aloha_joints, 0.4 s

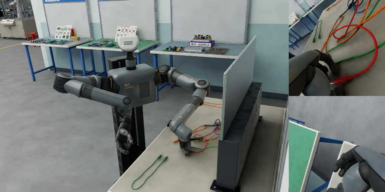R joints 105 83 -105 129 -128 72 55, 545 -239 205, 97 5 -23, -17 -55 -82, 36, tips 17 20 123, 26 73 124, 6 73 124, -13 41 66. L joints 73 42 -86 93 103 -103 -144, 474 143 -2, 0 1 -100, 87 -50 0, 14, tips 17 -25 107, 26 -68 108, 6 -43 75, -13 -40 67. Torso joints 661. Base. Camera 1588 -579 921, -85 36 -39, 42 91 -6
[1.276, 0.734, -1.495, 1.628, 1.796, -1.789, -2.510, 0.15, 0.017, -0.025, 0.107, 0.026, -0.068, 0.108, 0.006, -0.043, 0.075, -0.013, -0.040, 0.067, 1.831, 1.453, -1.834, 2.253, -2.228, 1.259, 0.964, 0.38, 0.017, 0.020, 0.123, 0.026, 0.073, 0.124, 0.006, 0.073, 0.124, -0.013, 0.041, 0.066, 0.661, 0.000, 0.000, 0.000]

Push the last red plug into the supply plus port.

[1.273, 0.733, -1.497, 1.626, 1.794, -1.784, -2.512, 0.10, 0.017, -0.029, 0.108, 0.025, -0.064, 0.109, 0.006, -0.043, 0.075, -0.013, -0.040, 0.067, 1.831, 1.451, -1.833, 2.251, -2.226, 1.258, 0.963, 0.38, 0.017, 0.020, 0.123, 0.026, 0.073, 0.124, 0.006, 0.073, 0.124, -0.013, 0.041, 0.066, 0.661, 0.000, 0.000, 0.000]
